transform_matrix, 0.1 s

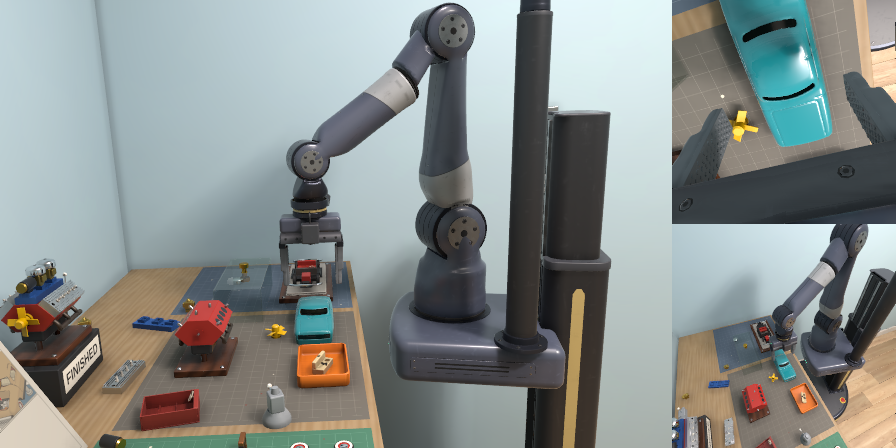R 317 117 95, 0 0 -100, -98 -21 0, 88. Base. Camera 82 1093 426, 18 -96 -22, -98 -18 -3
matrix: 0.210 -0.978 0.004 0.317 -0.978 -0.210 -0.004 0.117 0.005 -0.003 -1.000 0.095; gripper: 0.088
base: 0.000 0.000 0.000

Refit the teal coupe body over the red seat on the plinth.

matrix: 0.210 -0.978 0.004 0.317 -0.978 -0.210 -0.004 0.117 0.005 -0.003 -1.000 0.091
